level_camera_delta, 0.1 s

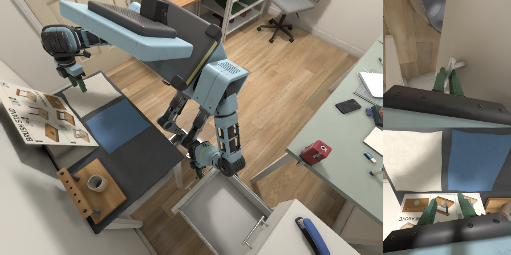R -497 624 560, -8 99 -13, 85 0 -53, 50. L 88 1130 282, 19 75 -63, 54 -62 -57, 12. Base. Camera 1567, 3 87 49, 100 -3 0

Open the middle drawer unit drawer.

R500500500 L501501501501500500489 B500500500
